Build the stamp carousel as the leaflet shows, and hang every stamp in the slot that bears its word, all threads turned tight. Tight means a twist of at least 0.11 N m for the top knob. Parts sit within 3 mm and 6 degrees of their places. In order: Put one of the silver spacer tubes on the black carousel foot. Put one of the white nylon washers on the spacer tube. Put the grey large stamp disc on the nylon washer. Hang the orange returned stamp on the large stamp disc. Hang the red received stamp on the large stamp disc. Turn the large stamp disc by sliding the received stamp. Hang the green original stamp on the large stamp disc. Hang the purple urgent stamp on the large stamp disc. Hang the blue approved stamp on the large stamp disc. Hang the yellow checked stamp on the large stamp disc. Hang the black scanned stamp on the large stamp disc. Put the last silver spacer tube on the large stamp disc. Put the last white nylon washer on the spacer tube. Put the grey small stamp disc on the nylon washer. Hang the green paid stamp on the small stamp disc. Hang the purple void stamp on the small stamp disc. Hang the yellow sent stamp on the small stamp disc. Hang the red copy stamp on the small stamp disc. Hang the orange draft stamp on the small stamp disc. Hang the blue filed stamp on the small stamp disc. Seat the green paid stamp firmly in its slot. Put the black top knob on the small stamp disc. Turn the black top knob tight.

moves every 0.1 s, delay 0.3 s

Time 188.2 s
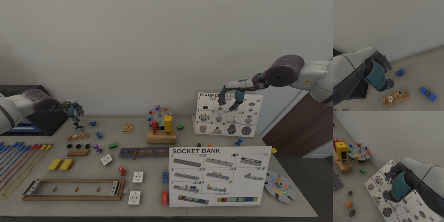C542 R583590370500600500456500590035t521530653i534586655m509586654e669527260 L348630381501600500536499407035t521470653i533415654m509414654e335548247 E500542

L478520503500489501500
L489516501500493501500
hold
L500501500
hold
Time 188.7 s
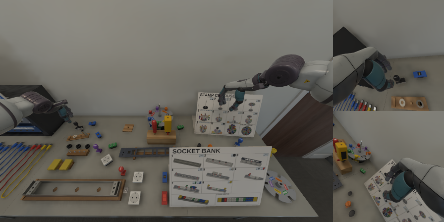C542 R583590370500600500456500590035t521530653i534586655m509586654e669527260 L331638383501600500558499418035t521470653i533415654m509414654e336551250 E500542

hold
hold
L505506502501499500500i500499500
L509511504t500496500i500501500m500502500
L509516504t500499500i500500501m500501500
L506518503t500499500i500499500e503503508
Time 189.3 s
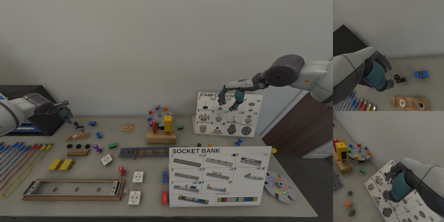C542 R583590370500600500456500590035t521530653i534586655m509586654e669527260 L331639383500600500558500419035t521470653i533415654m509414654e337551251 E500542

L502518501i500501500
L501513500
L501508499
hold
L500500500
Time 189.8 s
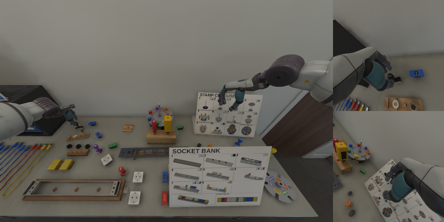C542 R583590370500600500456500590035t521530653i534586655m509586654e669527260 L334647385500600501559501419032t521468653i533415654m509415654e338554254 E500542

hold
Lt500499500i500501500m500501500
Lt500496500i500504500m500505500
Li500504500
Lt500496500i500504500m500505500
Lt500496500i500504500m500505500
Li500504500m500505500
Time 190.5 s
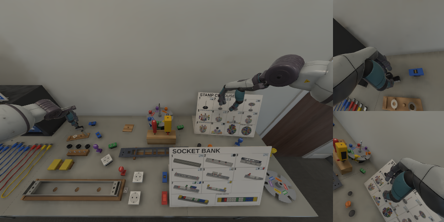C542 R583590370500600500456500590035t521530653i534586655m509586654e669527260 L335648385500600501559501419028t521466653i533418654m509418654e338554255 E500542

Lt500496500i500505500m500505500
Lt500501500i500505500m500499500
Li500505500
Li500505500
Lt500495499i500500499m500504499
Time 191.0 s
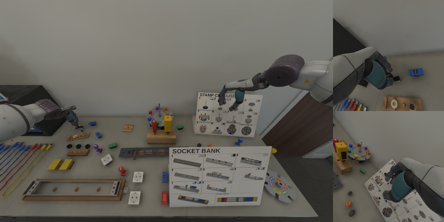C542 R583590370500600500456500590035t521530653i534586655m509586654e669527260 L334648385500600501559501419018t522463653i533424655m509423655e338554255 E500542

Lt501490498i500500499m499506499
L500498500t501493498i500499499m499504499
L500488500t500494499i500501500
L499475500t500494499i499502500m500504499
L500460500500504500500i499503499m500504498
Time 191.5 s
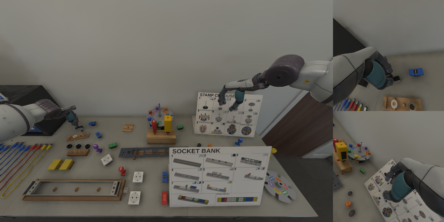C542 R583590370500600500456500590035t521530653i534586655m509586654e669527260 L335648385500600501559501419016t522462653i534426654m509423655e338554255 E500542

L500450499500508500500
L501446499499510500500t499493498m500505498
L505447498499511500500t499492498e496484489
L518454494500514500500t500491497m500505498
L532463489500515500500i500503499
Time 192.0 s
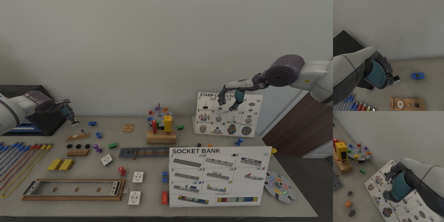C542 R583590370500600500456500590035t521530653i534586655m509586654e669527260 L335629384500600501552501415016t522462653i533427654m509424654e336548249 E500542

L543480484499514499500
L549490483499513499500m500506498
L552498482499512500500
L553500483500512499500
L553501482500512499500
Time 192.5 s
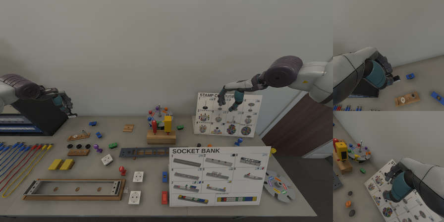C542 R583591371500600500456500590035t521530653i534586655m509586654e669527260 L350611380499600501529501404015t522461653i534427654m509424655e334544242 E500542

L552501482499512499500
L552501482499512499500
L553501482499512499500e501499505
L553501482499512499500e501499506
L552500483500511499500e501500507
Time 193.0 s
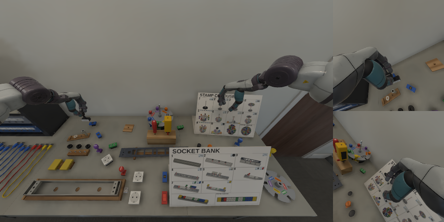C542 R583591371500600500456500590035t521530653i534586655m509586654e669527260 L379610371499600501507501400015t522461653i534427654m509424655e333545240 E500542

L552500482500511500500
L553500482499512500500
L553500485499512499500
L553501489499512499500
L554501497499513499500
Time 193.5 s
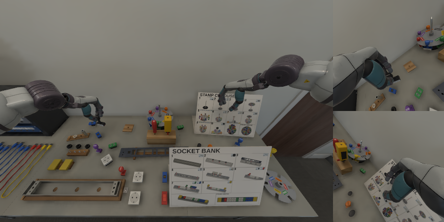C542 R583590370500600500456500590035t521530653i534586655m509586654e669527260 L407610361499600501485501401015t522461653i534427654m509424655e334544244 E500542

L554500505500513500500e514504540
L553500514500512500500
L551500520500512499500
L549501523499512499500
L548499526500512500500e527504547
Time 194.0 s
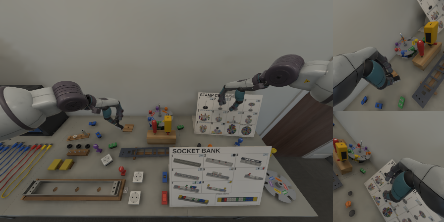C542 R583590370500600500456500590035t521530653i534586655m509586654e669527260 L437610359499600501462500407015t522461653i534427654m509424655e341547264 E500542

L549499527501511500500t499492498e530502546
L549499526501511499500e533504544
L548501525500511500500e534505542
L547500525500511500500e536504540
L548499526501512499500e538503538
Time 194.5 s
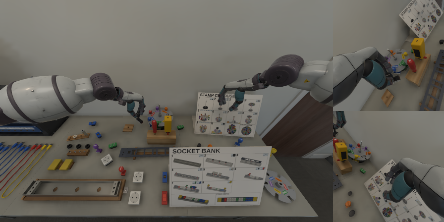C542 R583590371500600500456500590035t521530653i534586655m509586654e669527260 L464610374499600500443500418015t522461653i534427654m509424655e356550290 E500542

L548499526501512499500e539503536
L548501526500511500500e542503535
L548500526501511500500e544503532
L548502526501512500500e545505529
L546509524501513500500e546509526
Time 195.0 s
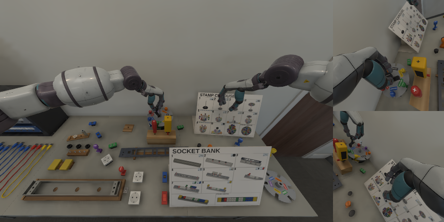C542 R583590370500600500456500590035t521530653i534586655m509586654e669527260 L490610388500600499426499433016t522461653i534427654m509424655e378552311 E500542

L539523521500514499500e542516521
L529535517501514499500
L515547509501513500500
L504548503501511500500
L499540500501508499500e508522498
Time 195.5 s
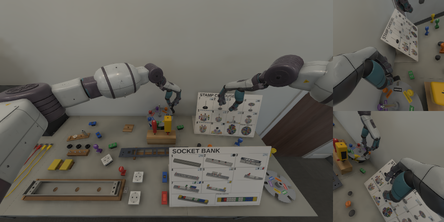C542 R583590370500600500456500590035t521530653i534586655m509586654e669527260 L514617401500600499412499453016t522461653i534427654m509424655e401558325 E500542

L498528499501506499500
L500513499
hold
Li499502500m500507497
hold
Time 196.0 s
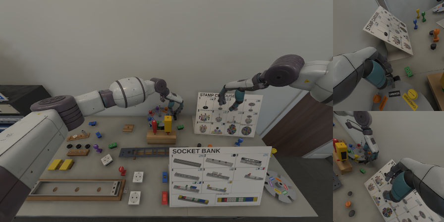C542 R583590371500600500456500590035t521530653i534586655m509586654e669527260 L516637403500600500405500469016t522461653i534427654m509424655e406569324 E500542

hold
L499499500500503501500
L498498500500506501500
L498498499500508500500
L495499499500507500500
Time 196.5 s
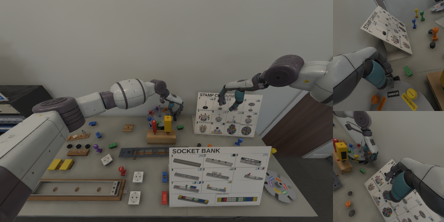C542 R583590371500600500456500590035t521530653i534586655m509586654e669527260 L516638403500600500405500469016t522461653i533427654m510424654e407569325 E500542

L491499499500504501500
L488500500
L487501499
L488502499
L492504500
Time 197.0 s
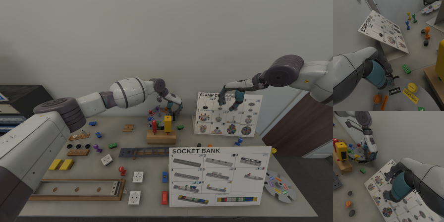C542 R583590371500600500456500590035t521530653i534586655m509586654e669527260 L513637402499600501402499480016t522461653i533427654m510424654e405570324 E500542

L496507500
hold
hold
hold
hold
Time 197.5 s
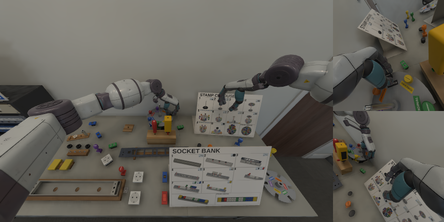C542 R583590371500600500456500590035t521530653i534586655m509586654e669527260 L509639402499600501402499480016t522461653i533427654m510424654e403571323 E500542

L500501500t499493498m499506497
Lt500497500i500501500m500502499
Lt500501500i500499500m500499500
hold
Li500499500m500499500
Lt500501500i500499500m500499500
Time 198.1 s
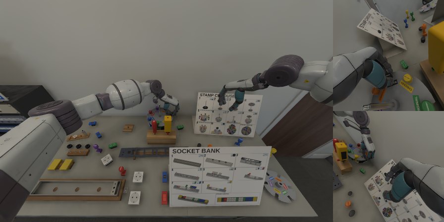C542 R583590371500600500456500590035t521530653i534586655m509586654e669527260 L509639402499600501402499480017t522462653i533427654m509424654e403571323 E500542

Lt500502500i500497500m500498500
Lt500507500i500492500m500493500
Lt500508500i500490500m500492500
Lt500505500m500494500
Lt500501500
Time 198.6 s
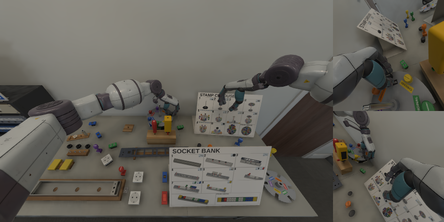C542 R583590371500600500456500590035t521530653i534586655m509586654e669527260 L509639402499600501402499480021t522464653i533424654m509421655e403571323 E500542

hold
L500499500
L501492500e499493501
L502481500e498488503
L502469500500499500500e496484503
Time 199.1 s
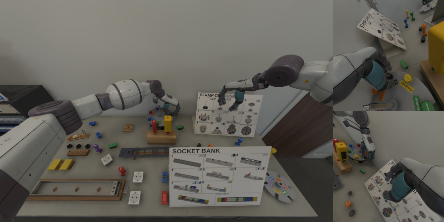C542 R583590371500600500456500590035t521530653i534586655m509586654e669527260 L509639402499600501402499480035t522470653i533415654m510414655e403571323 E500542

L501462499500498500500e494481502
L499452501500496500500e493475502
L498449499500494500500e491473501
L487452497500492500500e482474496
L474458495500491499500e472477490
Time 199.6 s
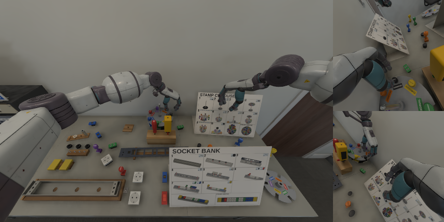C542 R583590371500600500456500590035t521530653i534586655m509586654e669527260 L509621402499600501403499477035t522470653i533415654m510414655e401562324 E500542

L460472493499491499500e463484482
L450486491499492500500e460492477
L446495491499492500500e458497473
L446500491499493499500e460498471
L446501491500493500500
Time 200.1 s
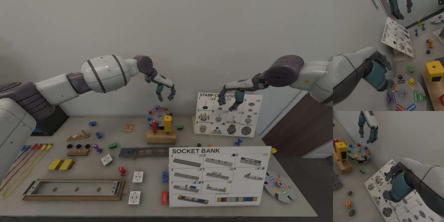C542 R583590371500600500456500590035t521530653i534586655m509586654e669527260 L493603399499600501408499461035t522470653i533415654m510414655e384551317 E500542

L446499491500493500500
L446501490499493500500
L446500490499493500500e468496468
L446500490499493500500e470494467
L446500490500493500500e472496466
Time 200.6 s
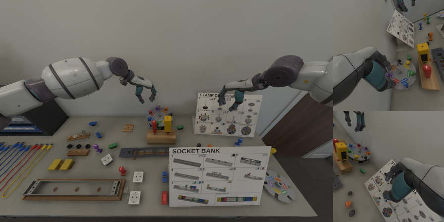C542 R583591371500600500456500590035t521530653i534586655m509586654e669527260 L463603393500600501414500449035t522470653i533415654m510414655e364551299 E500542

L446499491500493500500e475495467
L446501490499493500500
L446500491499493500500
L446501491499493500500
L446500491500493500500
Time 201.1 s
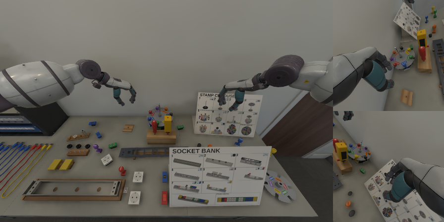C542 R583590370500600500456500590035t521530653i534586655m509586654e669527260 L434602387500600501422501438035t522470653i533415654m510414655e349548279 E500542

L446500491500492501500e484493468
L446500490500492501500e486491470
L447500490500493500500
L447503490500493500500
L447505491500493500500
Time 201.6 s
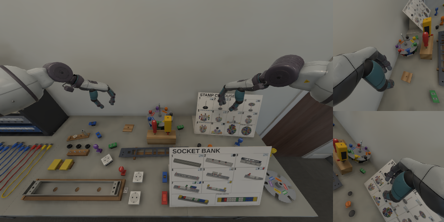C542 R583590371500600500456500590035t521530653i534586655m509586654e669527260 L404602381500600501431500427035t522470653i533415654m510414655e340546261 E500542

L448514492499492500500
L452523492499492500500
L458532493500492500500
L464539494500492500500
L469545495500493500500
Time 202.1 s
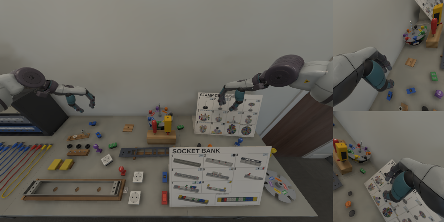C542 R583590371500600500456500590035t521530653i534586655m509586654e669527260 L376608376500600500442500418035t522470653i533415654m510414655e335546247 E500542

L472547495500493501500e499503494
L473546495500493501500e499502495
L474543496501493500500
L479537496501494500500
L485525497501496501500
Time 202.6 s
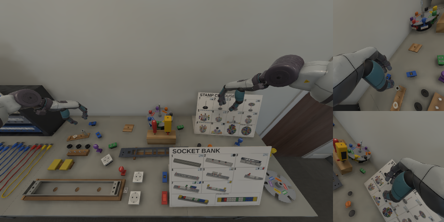C542 R583590370500600500456500590035t521530653i534586655m509586654e669527260 L359631372500600500454500411035t522470653i533415654m510414655e334548242 E500542

L492514498500498501500
L498506499
hold
L500500500
hold
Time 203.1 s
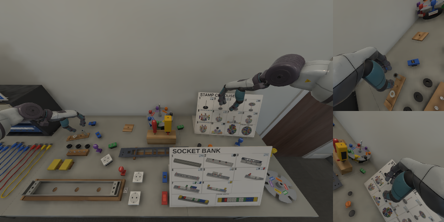C542 R583590370500600500456500590035t521530653i534586655m509586654e669527260 L352643371500600500460500408035t522470653i533415654m509414655e334550242 E500542

hold
L505504499t500499500i500501500m500501500
L509510497500499500500t500497500
L510515497t500494499i500502500m499503499
L508517498t500499500i501500500m500501500
L504517499t500497500i500502500m500502500
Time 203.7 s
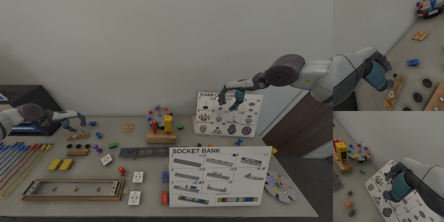C542 R583590370500600500456500590035t521530653i534586655m509586654e669527260 L353645370500600500461500408033t522469653i533415654m509414655e334551242 E500542

L501514500t500502500i500500501m500500501
L500508500i499500500
Lt500502500
hold
Li501500500
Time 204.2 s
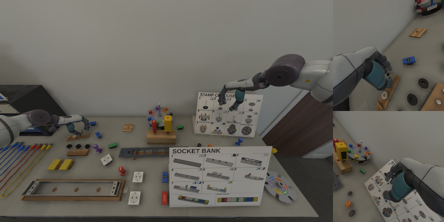C542 R583590370500600500456500590035t521530653i534586655m509586654e669527260 L355653369500600500461500408030t522467653i534416655m509416655e335553244 E500542

Li501501500m500503499
Lt500496500i500505500m500506499
Li500505500
Li500505500m500505500
Lt500497500i500505500m500504500
Lt500497500i500505500m500504500
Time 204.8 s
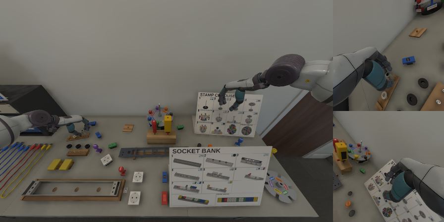C542 R583590370500600500456500590035t521530653i534586655m509586654e669527260 L355653369500600500461500408024t522465653i534420655m509421654e335553244 E500542

Lt500497500i500505500m500505500
Lt500497500i500505500m500504500
Lt500497500i500505500m500504500
Lt499496500i500505500m500505500
Lt500501500
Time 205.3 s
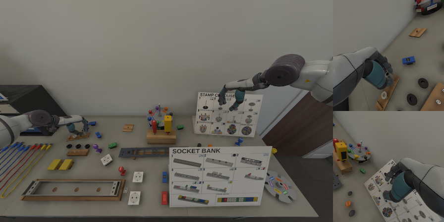C542 R583590370500600500456500590035t521530653i534586655m509586654e669527260 L355653369500600500461500408013t522461653i534427655m509427654e335553244 E500542

Lt500499500i500502500m500500499
Lt501495499i499502499m500500499
Lt501490498i499503499m500501499
Li499503498
Lt501494498
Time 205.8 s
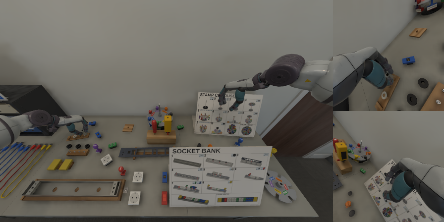C542 R583590370500600500456500590035t521530653i534586655m509586654e669527260 L355653369500600500461500408010t521461653i534431655m509430654e335553244 E500542

L500498500
L500489500m500503499
L502478501
L513474503
L526477504
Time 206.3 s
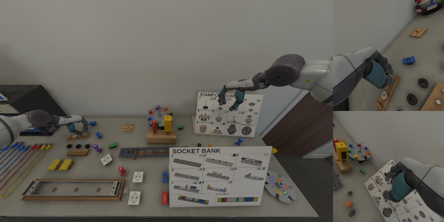C542 R583590370500600500456500590035t521530653i534586655m509586654e669527260 L355651369500600500461500408009t521459653i534430654m509430654e335552243 E500542

L538480508
L547481511t501494499e503496512
L551482511t501493498i499504499
L551481511500501500500t501492498m499503498
L550484510i499505499
